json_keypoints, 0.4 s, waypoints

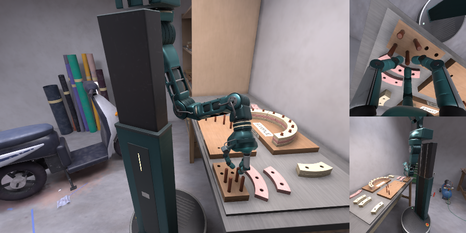R -81 -405 115, 0 0 -100, 84 55 0, 22, tips 0 -20 153, 17 10 152, -17 10 152. Base. Camera -622 -445 573, 79 44 -43, 47 -88 -5
{"arm": {"points": [-81.4, -405.0, 235.0, -99.0, -416.2, 114.9, -63.6, -393.1, 115.0], "thumb": [0.0, -20.1, 152.8], "index": [16.6, 9.6, 152.1], "middle": [-16.5, 9.5, 151.9]}, "base": [0.0, 0.0, 0.000]}

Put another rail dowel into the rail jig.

{"arm": {"points": [-81.7, -404.8, 215.0, -95.1, -414.1, 95.0, -68.0, -396.1, 95.0], "thumb": [0.0, -14.1, 152.8], "index": [12.6, 7.6, 153.1], "middle": [-12.5, 7.5, 152.1]}, "base": [-0.1, 0.0, 0.000]}
